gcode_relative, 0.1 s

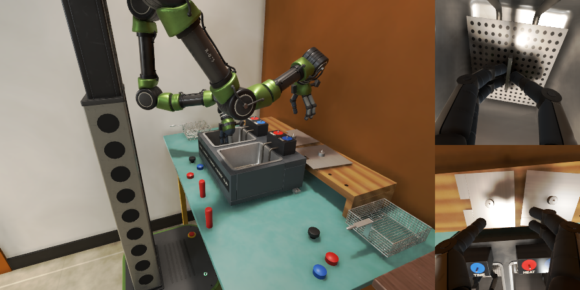R 643 -96 1008, 16 -1 -99, 1 -100 2, 68, tips 0 -43 146, 12 42 147, -12 42 147. L 339 29 845, 0 11 -99, 2 -99 -11, 6, tips 0 13 145, 12 -10 147, -12 -10 146. Base. Camera -28 -873 1321, 30 85 -43, 94 -35 -3

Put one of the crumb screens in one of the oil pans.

T1 G91 G1 X0.0 Y0.0 Z0.0 A0.0 B0.0 C0.0 S68.2
T2 G91 G1 X-0.1 Y0.5 Z0.9 A0.0 B0.0 C0.0 S10.2
